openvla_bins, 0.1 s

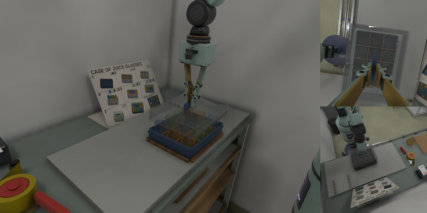R 132 -25 879, -5 91 41, -77 -30 57, 13. Camera 1363, 5 -91 -40

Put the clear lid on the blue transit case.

128 129 129 128 128 128 0
